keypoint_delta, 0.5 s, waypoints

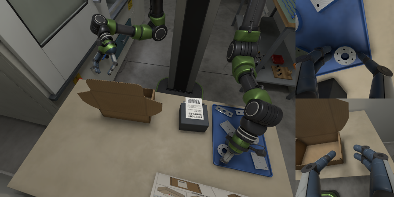R -241 516 538, -20 57 -79, -97 0 25, 44, tips 0 -31 145, 12 30 147, -12 30 147. L 302 652 181, 1 100 1, -61 2 -79, 66, tips 0 42 145, 12 -41 146, -12 -41 146. Base. Camera 1472, -4 82 58, 100 4 0

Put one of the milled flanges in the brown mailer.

R500500500504500498496500501t500500500i500500500m500500501 L496504502503501504497500497t500499500i500502500m500502500 B500500500
